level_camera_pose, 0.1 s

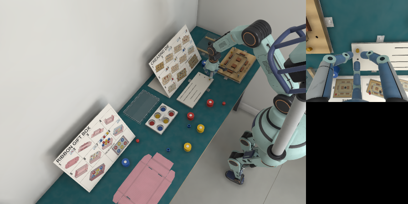R 285 1376 1087, 0 100 1, -93 0 -37, 22, tips 0 -19 146, 16 9 146, -16 9 146. Base. Camera 1443, -7 84 54, 100 8 0
R571844522500600501407500463022t500500500i500500500m500500500 B500500500

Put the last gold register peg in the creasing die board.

R571844521500600500407500462021
